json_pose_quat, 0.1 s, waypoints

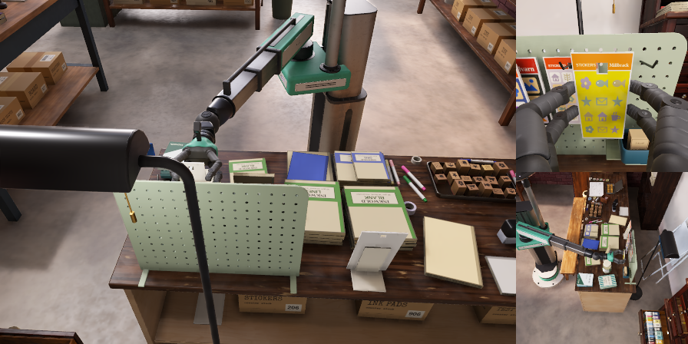R 588 869 250, 25 97 0, 97 -25 1, 61, tips 18 -38 147, 18 39 147, -18 39 147, -18 -39 147. Camera 580 1567 888, -16 -73 -67, -98 22 0
{"arm": {"position": [0.588, 0.869, 0.250], "rotation": [0.429, -0.559, -0.435, -0.560], "gripper": 0.061, "thumb": [0.018, -0.038, 0.147], "index": [0.018, 0.039, 0.147], "middle": [-0.018, 0.039, 0.147], "ring": [-0.018, -0.039, 0.147]}}

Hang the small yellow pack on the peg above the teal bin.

{"arm": {"position": [0.652, 0.855, 0.245], "rotation": [0.427, -0.563, -0.432, -0.560], "gripper": 0.058, "thumb": [0.018, -0.037, 0.147], "index": [0.018, 0.037, 0.147], "middle": [-0.018, 0.037, 0.147], "ring": [-0.018, -0.037, 0.147]}}
